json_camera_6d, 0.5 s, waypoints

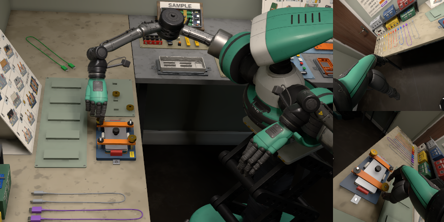R -233 19 1966, -10 80 58, 13 59 -79, 22, tips 15 21 125, 15 73 126, 6 44 74, -10 40 66, -22 39 59. L 257 143 1553, -10 80 59, 88 -20 43, 96, tips 15 12 123, 21 -106 124, 4 -106 125, -13 -107 122, -28 -104 102. Base. Camera 1247, 10 -81 -58
{"right": {"position": [-0.233, 0.019, 1.966], "rotation": [0.986, 0.002, 0.169, 0.134, 0.593, -0.794], "gripper": 0.022, "thumb": [0.015, 0.021, 0.125], "index": [0.015, 0.073, 0.126], "middle": [0.006, 0.044, 0.074], "ring": [-0.010, 0.040, 0.066], "little": [-0.022, 0.039, 0.059]}, "left": {"position": [0.257, 0.143, 1.553], "rotation": [-0.464, -0.561, 0.685, 0.880, -0.203, 0.429], "gripper": 0.096, "thumb": [0.015, 0.012, 0.123], "index": [0.021, -0.106, 0.124], "middle": [0.004, -0.106, 0.125], "ring": [-0.013, -0.107, 0.122], "little": [-0.028, -0.104, 0.102]}, "base": [0.000, 0.000, 0.000]}

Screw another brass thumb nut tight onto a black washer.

{"right": {"position": [-0.234, 0.029, 1.974], "rotation": [0.985, 0.004, 0.174, 0.137, 0.594, -0.793], "gripper": 0.021, "thumb": [0.015, 0.022, 0.125], "index": [0.015, 0.072, 0.126], "middle": [0.006, 0.044, 0.074], "ring": [-0.010, 0.040, 0.065], "little": [-0.021, 0.039, 0.059]}, "left": {"position": [0.257, 0.143, 1.553], "rotation": [-0.464, -0.561, 0.686, 0.880, -0.203, 0.429], "gripper": 0.096, "thumb": [0.015, 0.012, 0.123], "index": [0.021, -0.106, 0.124], "middle": [0.004, -0.106, 0.125], "ring": [-0.013, -0.107, 0.122], "little": [-0.028, -0.104, 0.102]}, "base": [0.000, 0.000, -0.001]}
